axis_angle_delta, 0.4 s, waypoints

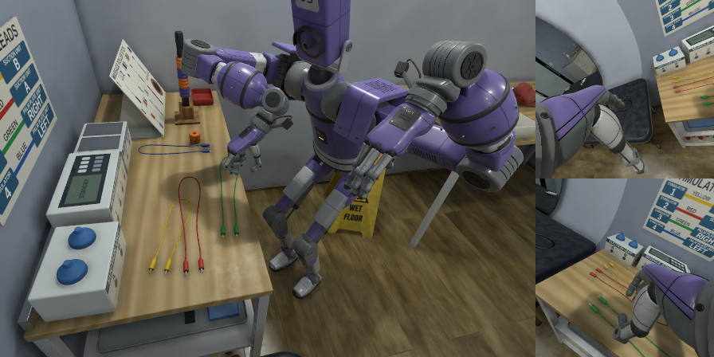R 416 46 946, 8 21 -97, 96 -27 2, 23, tips 16 19 107, 17 69 107, 6 44 75, -10 40 66. L 372 390 1165, 0 0 -100, -100 0 0, 96, tips 15 12 123, 21 -106 124, 4 -106 125, -13 -107 122. Base. Camera 828 603 1517, -52 -57 -64, -78 62 8

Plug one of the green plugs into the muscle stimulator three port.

right position: 3.3 1.9 -9.0; rotation: 0.63 -0.22 -0.74 12.9; gripper: 1.8; thumb: 0.1 0.5 -0.1; index: 0.0 -0.2 0.0; middle: 0.0 0.0 0.0; ring: 0.0 0.0 -0.1
left position: 0.0 0.0 0.0
base: 0.0 0.0 0.0
